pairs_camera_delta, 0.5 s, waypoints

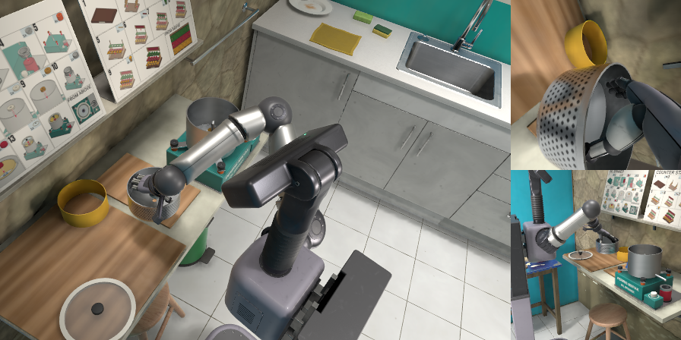R -274 79 1043, 8 45 89, -90 -36 26, 81, tips 5 -11 100, 17 111 89, 4 109 93, -10 111 88. Base. Camera 1020, 16 -66 -74

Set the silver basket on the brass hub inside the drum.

position x=+64 y=-129 z=+6 rotation rx=+0.4 ry=+0.0 rz=-0.2 thumb thumb_x=+11 thumb_y=-40 thumb_z=-37 index index_x=+4 index_y=+7 index_z=-6 middle middle_x=-4 middle_y=+23 middle_z=-23 ring ring_x=-4 ring_y=+10 ring_z=-10 | base forward=+0 left=+0 turn_left=+0.0
